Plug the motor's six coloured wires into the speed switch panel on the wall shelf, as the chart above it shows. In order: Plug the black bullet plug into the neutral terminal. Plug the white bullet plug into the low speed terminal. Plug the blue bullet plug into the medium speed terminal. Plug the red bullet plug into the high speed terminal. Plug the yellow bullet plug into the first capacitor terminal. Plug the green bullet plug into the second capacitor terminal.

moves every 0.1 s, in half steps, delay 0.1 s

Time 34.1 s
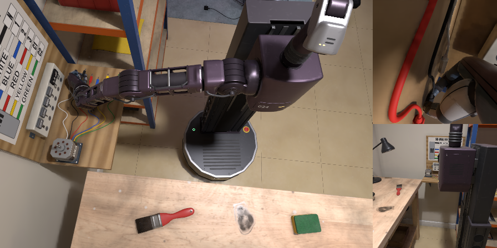C571 R401747390518549585402500521001t512531604i513553605m505537555r492535549l482534545e469681345

R515502496m500500498r500501498
R514500498i502489497l500501499
Rt501507498l500500499
R508502497
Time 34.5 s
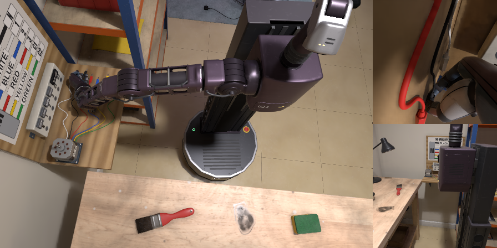C571 R403747390518549585402500520000t512532604i513552605m505537553r492536548l482535544e468679345

R505502498
hold
hold
R505490498
R508478497t501506498i501491497
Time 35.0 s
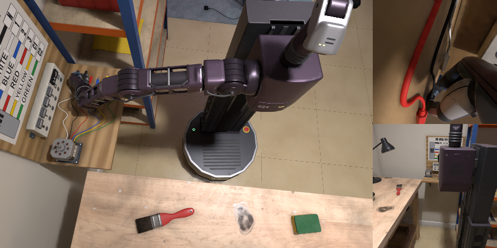C571 R403747390518549585402501521000t512532604i513552605m505537553r492536547l481535543e468678345

R508462488500494500500t501504499i501493498
R508452477502484501500t500502499i500496499m500500501r500500501l501500501
R510452456502468501500m500500502l501499502
R509462438500454500500m500500503r500499502
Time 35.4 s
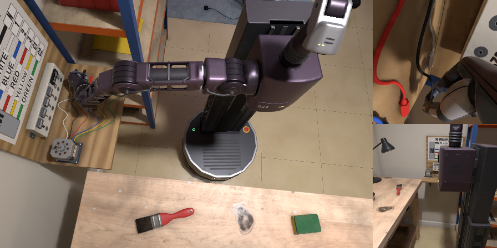C571 R404740387512548587401500513001t513531604i513551605m505537554r492536548l482535543e467668345

R508470426500448500500r500499502
R506476426500446500500
R504480427500446500500t501504499l500500501
R505482429500446500500t501505499i501495499
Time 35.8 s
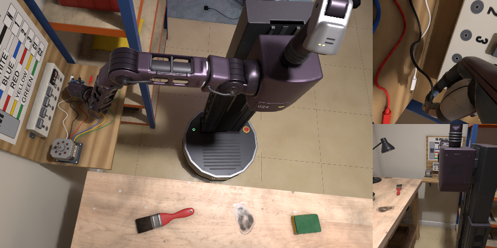C571 R404734371476548584404500473001t513530604i513551605m505537556r492535550l482534545e468651345

R505484429500444500500t500506498i501494498l500500499
R505486429500444500500m500500499r500501499
R504486431500446500500t500507498i501493498
R501486432500446500500i501494498m500500498r500501498l500501499
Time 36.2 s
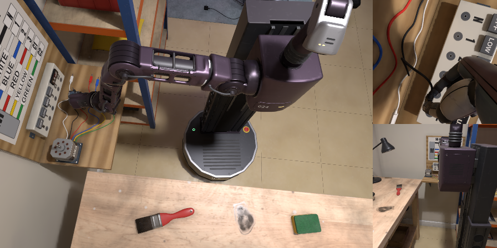C571 R404731358450548572418500443001t513531604i513551605m505537556r492535550l482534545e469646345

R501488432500446500500
R499488433499446502500
R499490433501444503500
R496492434501444503500
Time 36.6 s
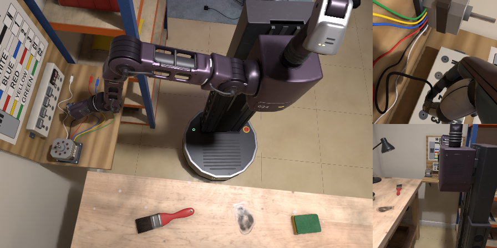C571 R403729343427548548445500417000t513531604i513551605m506537554r492536548l482535544e470643347

R491496434502444501500
R489500435500446500500
R480506440500448500500
R473512450500454500500
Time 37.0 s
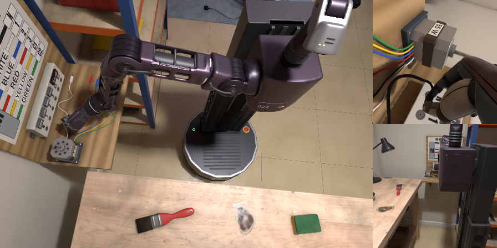C571 R400729328414548515483500401000t513531604i513551605m506537554r492536548l482535544e470645349

R468510469502470501500
R471506486
R482500496t500505499i500495499
Rt500503499i500497499m500500501r500499501l501499501
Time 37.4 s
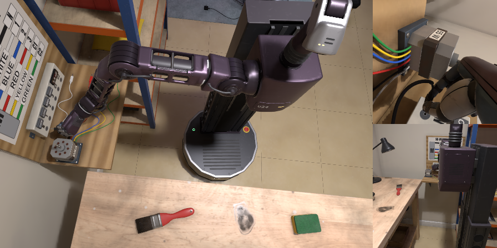C571 R394730323412548504496501400001t513531604i513551605m506537554r492536548l482535544e468651348

Rm500500502
Rr500499502l500499502
R503500499m500500502
R499500497499502502500
R496500494500508504500
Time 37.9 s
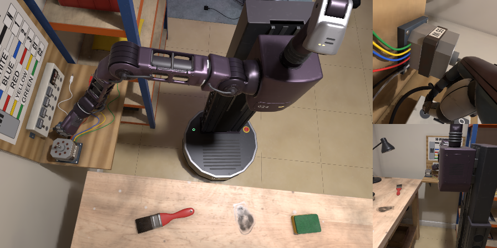C571 R394730324412548504496501400001t512531604i513551605m506537556r492535550l482534545e468651348

R494500493500510504500
R495500496
R495498497
R494498499
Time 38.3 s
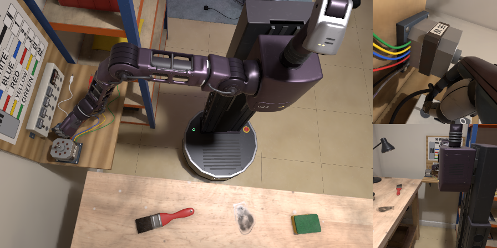C571 R392731323411546508491500400001t512531604i513551605m506537557r492535550l482534546e468652348

R493498501
R494498499
R496498498
hold
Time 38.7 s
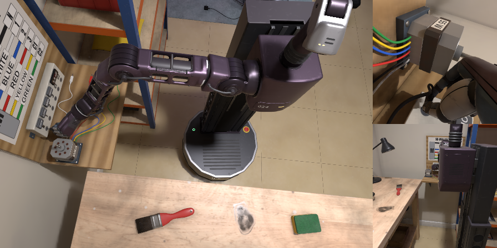C571 R391730323412546508491500400001t512531604i513551605m506537557r492535550l482534546e468653348

hold
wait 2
Rt500507498i501493498
Rt501512496i502488496m500500499r500500499l501500499
R500498500t501514495i502487495m500500498r500501498l501501498
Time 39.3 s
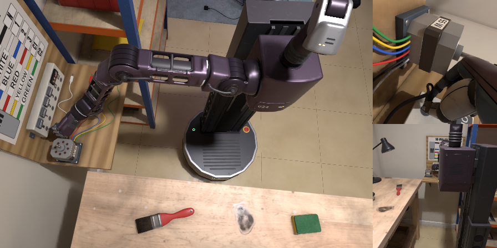C571 R390730323411546508491500400000t512531604i513551605m506537557r492535550l482534546e468653348

hold
R496498500m500500498r500501498
R493498501i502488496m500500498l500501499
R489498504t501514494i502487495m500501498
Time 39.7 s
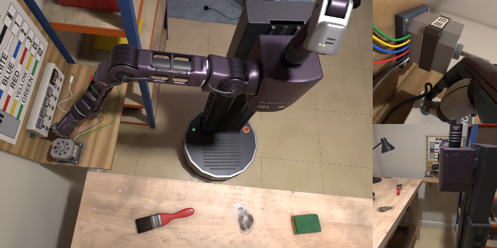C571 R390730323412546508492500400000t513532604i513550604m506537554r492536548l482535544e468653348

R487498505t502517493i503484494
R489500504t502509496i502492497r499500499
R490498502t502512495i502489495
R494498499t500498502i499502502m499498510r500498508l500497507
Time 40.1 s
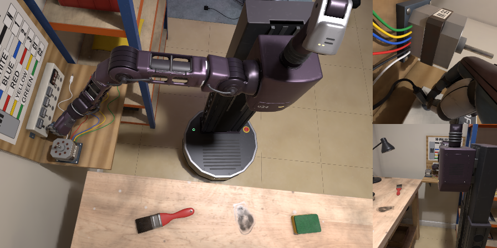C571 R387730324412546508491500400000t513537602i515545603m506538553r492536547l482535543e468655347

hold
Rt500499502m500499508
Rt500501501i500497501
hold
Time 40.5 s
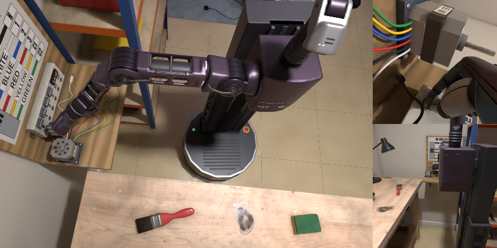C571 R386730324412546508491500400000t512535604i514547606m505536562r492534555l482532550e468656347

Ri500495499
Rt501511496i502488495m500500499r500500499l500501499
Rt503520491i504480491m500500498r500500498l501501498
Rt502514495i502488495m500500497r500500497
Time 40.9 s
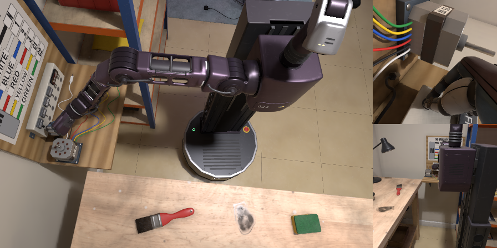C571 R386730324411546508491500400000t512536605i514544605m506536562r492534555l482533550e468656347

Rt501505498i501496499m500500497l501500498
Rm500500497r500500498l500500498
Rt501504498i501496499m500500497r500500498l500500498
Rt501504498
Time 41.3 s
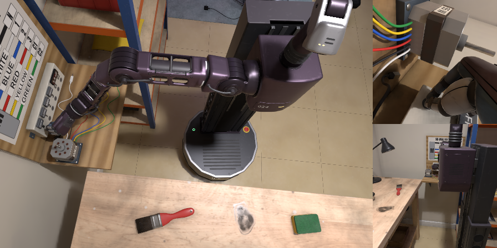C571 R386730324411546508491500400000t511536604i514545606m506536558r492534552l482533547e468656347

Rr500501499
Ri501496498
hold
hold
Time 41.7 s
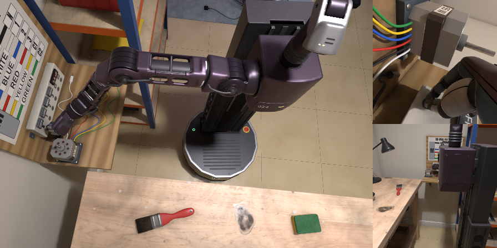C571 R386730324411546508491500400000t511536604i515544605m506536557r492535551l482533546e468656347

Ri500497499
hold
Rt501504499
R509498500t501502499i500498499m500500501
R521496503t501495500i500503500m500500503r500500502l500500501
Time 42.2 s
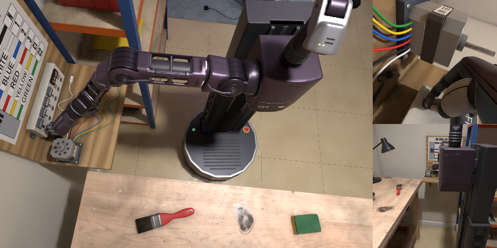C571 R386730324411546508491500400000t512536604i514545606m506536557r492535551l482533546e468656347

R537494506500498500500t501488500i499510500m500500505r500498503
R555490510501496498500t501486500i499512500m500500505
R572488516501490494500t500490500i499509500r500499502l500500501
R586486525500482491500l500500501
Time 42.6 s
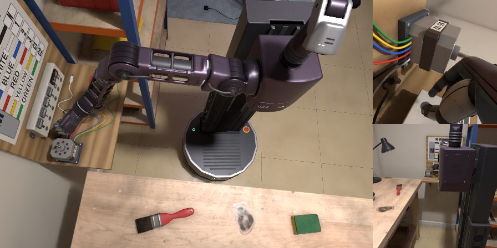C571 R396729326412547505494501400010t513523604i513556605m506536562r492533554l482533547e469648349

R585488527499478488500i499501500l500500501
R569490522498480490500r500501501l500500501
R546494515499486493500l500500501
Rt500501500l500500501
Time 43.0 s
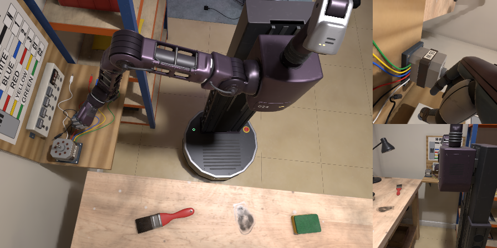C571 R409727330415552494506500400012t512522604i513557605m506536563r492533555l482533548e471642350

Rl500500501
hold
Rt500500501l500500501
Rt500500501 B499499500
B492494500
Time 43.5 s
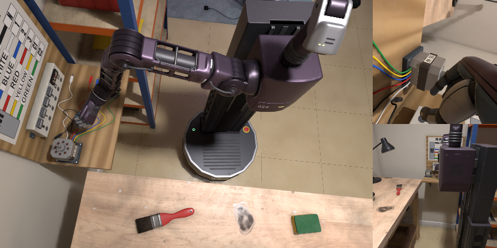C571 R410727331415553493508500400011t512523604i513557605m506536563r492534555l482533550e471641351

B480486500
B467478500
B461473500
B462474499
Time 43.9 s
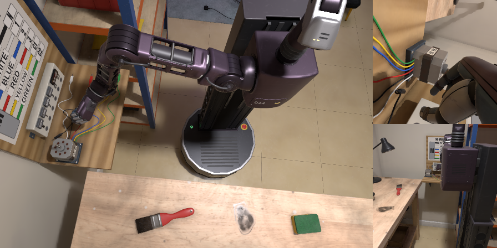C571 R406727337415553493508500400011t512523605i513557605m506536563r492534555l482533550e466641358

R504498500 B472480499
B486490500
hold
hold
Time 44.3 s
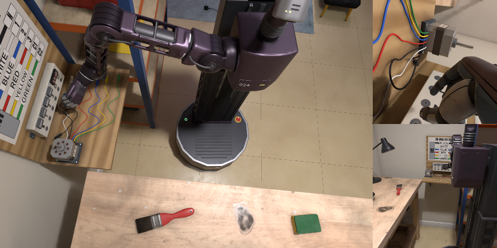C571 R396728350416553493508499400011t512523605i513557605m506536563r492534555l482533550e457641370

hold
hold
hold
hold
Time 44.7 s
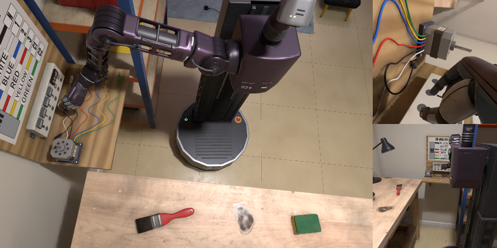C571 R397727349415553493508500400011t512523605i513557605m506536563r492534555l482533550e458641369

hold
hold
hold
hold
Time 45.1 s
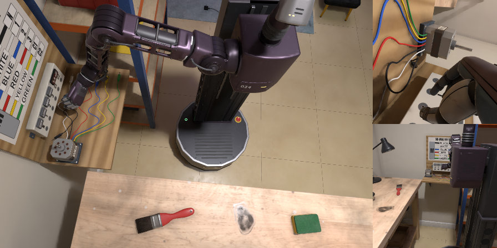C571 R397727349415553493508500400011t512523605i513557605m506536563r492534555l482533550e458641369

R503498499
Re502502501
Re505504503
Re508506502
Re510506502
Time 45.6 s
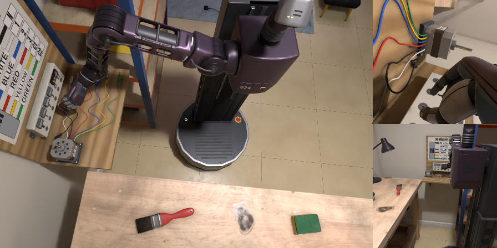C571 R397727349415553493508500400011t512523605i513557605m506536563r492534555l482533550e459641370

Re513508502
Re513510502
Re513510502
R501498498
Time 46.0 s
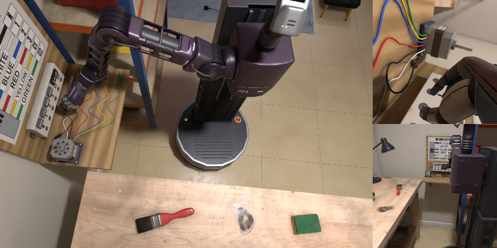C571 R397727349415553493508500400011t512523605i513557605m506536563r492534555l482533550e461642370

Re504508500
hold
hold
hold
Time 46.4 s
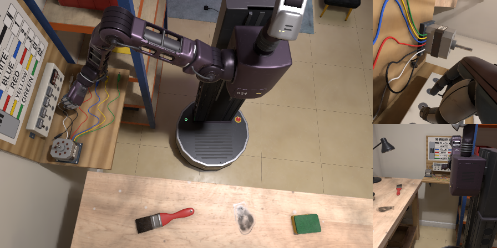C571 R397727349415553493508500400011t512523605i513557605m506536563r492534555l482533550e462643370

hold
R502504481499484502500
R502510463499468502500
R501514452499460502500
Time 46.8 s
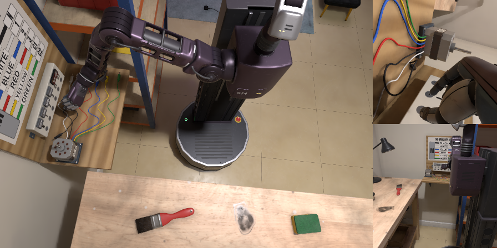C571 R397728346416552484518500402011t512523605i513557605m506536563r492534555l482533550e461645370

R499512451500460504500
R499512451500460504500
R497514450498460504500
R488522446499460502500
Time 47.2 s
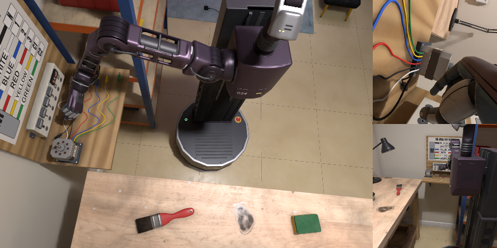C571 R397731335423550461545500410011t512523605i513557605m506536563r492534555l482533550e458653368

R480532444499462502500
R474540452499472502500
R474544466499484502500
R481538480
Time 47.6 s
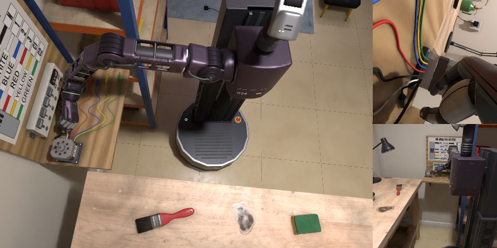C571 R392737326431550447561500421011t512523605i513557605m506536563r492534555l482533550e455664366

R489528490499498502500
R495514496
hold
hold
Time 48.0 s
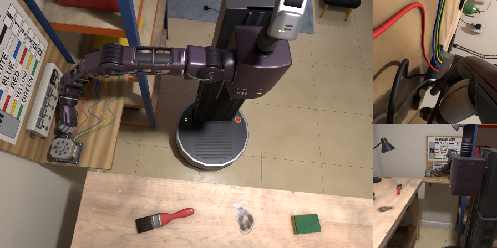C571 R390742324432549445563500422011t512523605i513557605m506536563r492534555l482533550e454675364

hold
hold
R496502494504500497500
R490506489506500496500
R488514488
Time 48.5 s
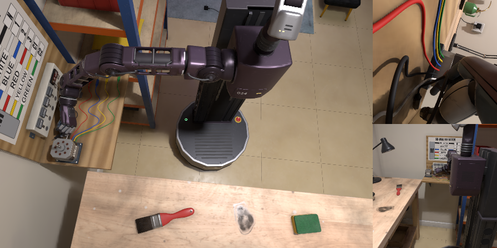C571 R389743323433550446563500422011t512523605i513557605m506536563r492534555l482533550e454675364

R493518492504500497500
R500518496
R501514498
hold
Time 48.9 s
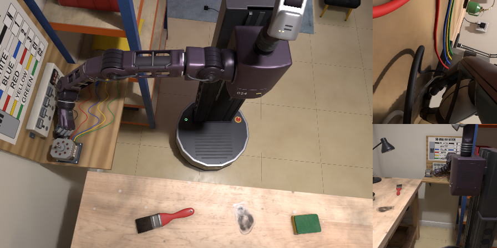C571 R387746322434553447563501422011t512523605i513557605m506536563r492534555l482533550e454681363

Ri500499500
hold
Ri500498500
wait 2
R504500500
hold
Ri501498500
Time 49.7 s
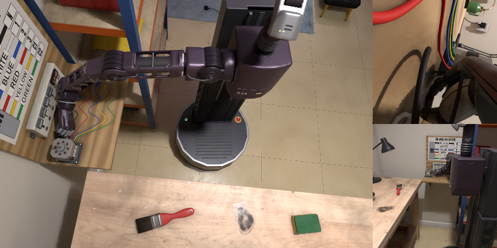C571 R387747322434553447563501422010t512523605i513555606m506536563r492534555l482533550e454682363

R503500499t501501500
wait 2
Rt500506500i501493500
R504500500
Rt500506500i501492500
R504502502t500506500i501491499
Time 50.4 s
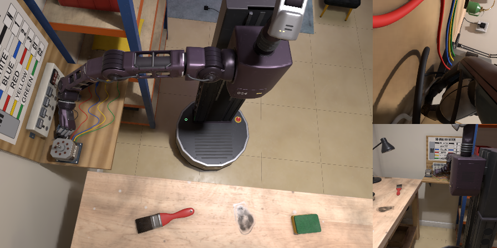C571 R387747322434553447563501422004t513528605i513552606m506536563r492534555l482533550e454682363

Rt500504500i501491499
R503504499t501506498i502490497m500500499
R503504499t501509497i502487496m500500498r500500498l501500498
Rt501510497m500500497
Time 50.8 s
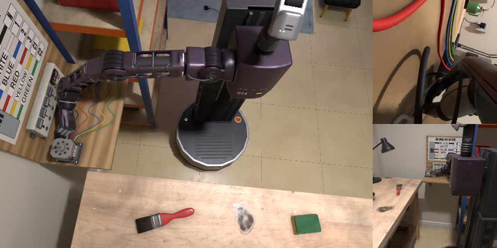C571 R388747322434552447563501422001t512529605i513549607m506536562r492534555l482533550e454682363

Rm500500497r500500497
Rm500500497l500500498
hold
Rm500500498r499500498l500500498
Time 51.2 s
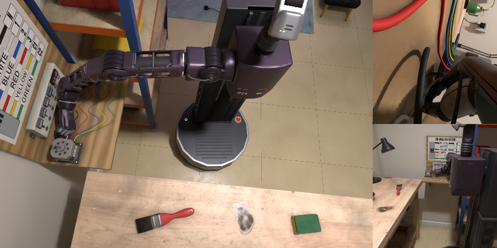C571 R388747322434552447563501422001t512530605i513549607m506536558r492534551l482533546e454682363

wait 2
R501504503t502513496i503484495m500501498r500501499l500501499
R497502505t502515495i503482494m500500498r500501498l500501498
R496502509m500500497
R496502509m500500498r500501498
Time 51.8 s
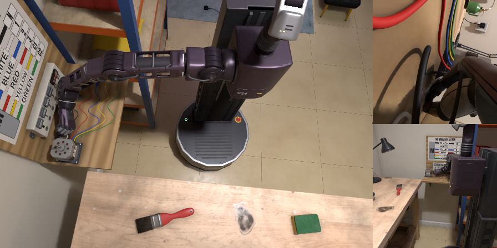C571 R387747323434552447563501422000t512531605i513549607m506537555r491535549l482534544e454683363

Rl500501499
hold
Rm500501499r500501499
hold
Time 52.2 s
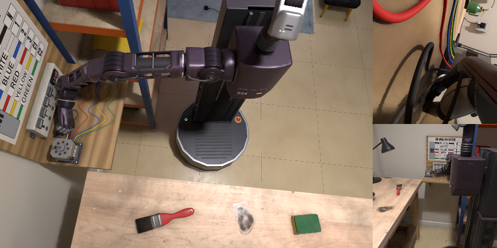C571 R386747324434553447563501422000t512531605i513549607m506537554r492535548l481535543e454684363

hold
R506498501t502513496i503483494l500500499
R512490503500502500500t502512496i503484495
R520478505500508500500
R527468504499514502500t501509497i502489496l501500501
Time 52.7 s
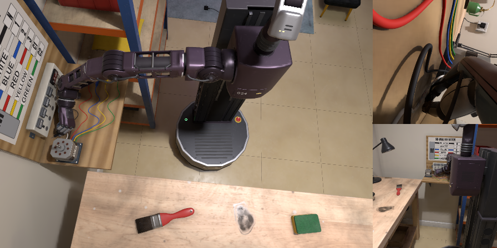C571 R387746325433553447562501422001t513530605i514548607m506538553r492536547l481535543e454678364

R530464501500524500500t500510497i501488496m500500501r500500501l501499501
R530466501500530500500t500512497i501488496
R526468497500534500500i501487496
R522474495500536500500
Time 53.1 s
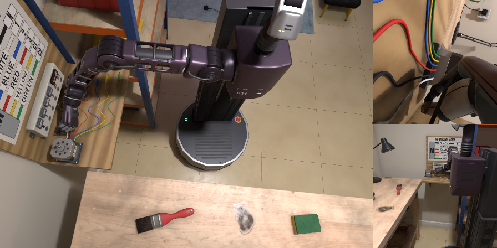C571 R392740325426552458550500413001t513529605i514548607m506538554r492536548l482535543e455665365

R518476491501536498500
R518478491501536498500i502488496
R516478490500536500500
R512480488500536500500t500511497i501492498
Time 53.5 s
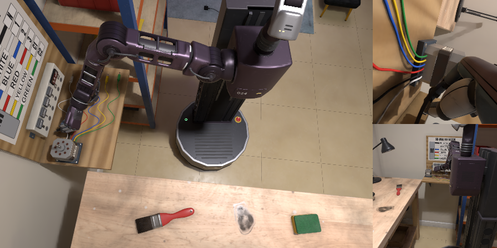C571 R395735325417553480523500403002t513528606i514546606m506538554r492536548l482534544e458652368

R506480487500536500500t500511497i501494498m500499502r500499501l500500501
R497480488500534500500r500499502l500500502
R490486489500526500500m500499502
R486490491500516500500
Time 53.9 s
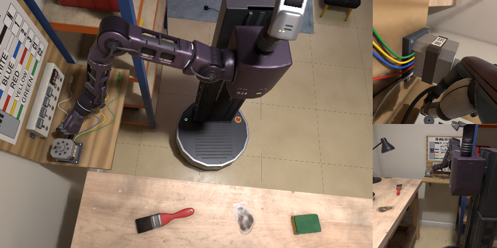C571 R395731323415553501500501400002t513527606i514545606m506537556r492535550l482534545e459648366

R489494495
R496496498500502500500
hold
hold
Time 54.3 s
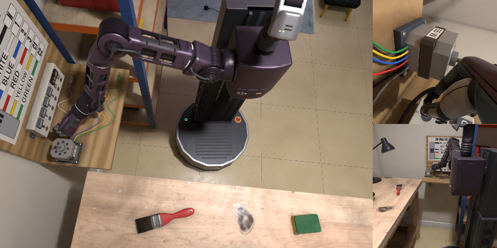C571 R393730322415553505495501400002t513527606i514545606m506537556r492535550l482534545e459649365

hold
hold
hold
R500498500
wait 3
R501498494498514504500
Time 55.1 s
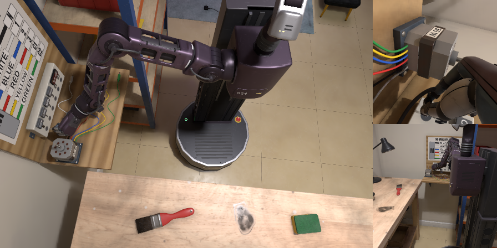C571 R393730323415553505495501400002t513527606i514545606m506537556r492535550l482534545e459648365

R499498488499524506500
R498500490501520503500
R495500496502510501500
R493500501
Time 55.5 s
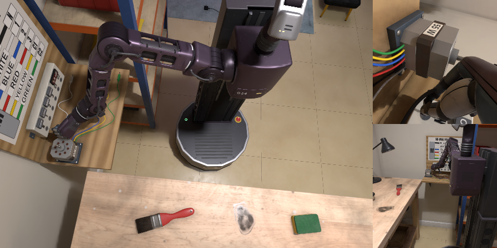C571 R392730321415551514483500401002t513527606i514545606m506537556r492535550l482534545e459649361

R492500503
R493498501
R494498499
hold
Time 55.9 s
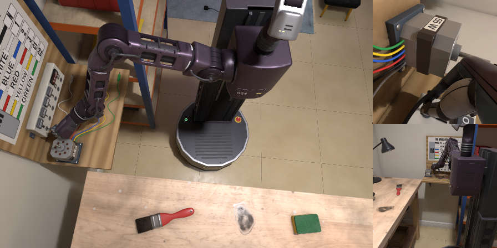C571 R391730322415551515483500402002t513527606i514545606m506537556r492535550l482534545e459650362

hold
hold
Rt501517494i501491497m500500501
Rt502523491i503486494m500501500
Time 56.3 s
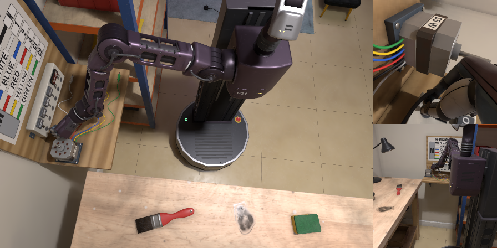C571 R390730322415551515483500402002t513527606i514545606m506537556r492535550l482534545e459650362

R500498500t503529487i504479490m500501498r500500498l500500499
R499498502t502522492i502485494l500501498
R497498501i500484493m500500498
R493498501t502521492i502480491m500500498r500501498
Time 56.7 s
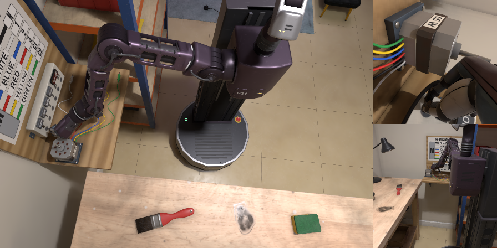C571 R390730322415551515483500402000t513530605i514548607m506538555r492535549l482535544e459650362

R489498504t503523490i504476489l500500499
R487498505t503526488i505473487
R484500506t503529486i505471485
R484500506t503532484i506468483
